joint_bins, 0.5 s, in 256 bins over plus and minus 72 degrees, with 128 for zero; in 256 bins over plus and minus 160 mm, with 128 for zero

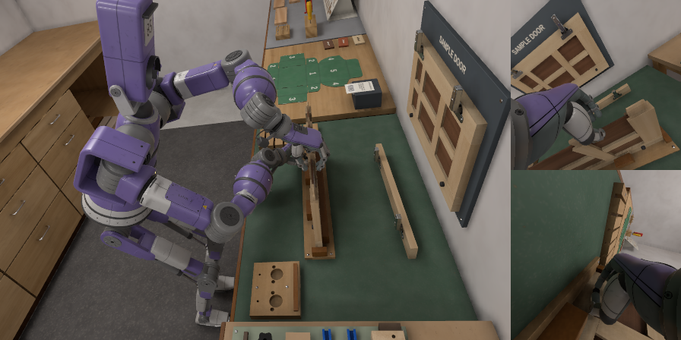R joints 80 12 -81 91 9 -38 -28, 560 158 40, 88 9 -46, -17 98 -13, 3, tips 18 33 107, 18 58 107, 7 44 68, -10 41 60. L joints 132 0 -90 79 63 -87 83, 574 -121 264, 4 0 -100, -100 -6 -4, 22, tips 15 -28 124, 24 -65 125, 7 -65 125, -10 -40 66. Torso joints 389. Base. Camera 592 -816 908, -18 72 -67, 98 7 -19

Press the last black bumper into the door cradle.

128 128 128 127 129 129 128 0 128 128 128 128 128 128 128 128 128 128 128 128 128 128 128 128 128 128 128 57 128 128 128 128 128 128 128 128 128 128 128 128 128 128 128 128
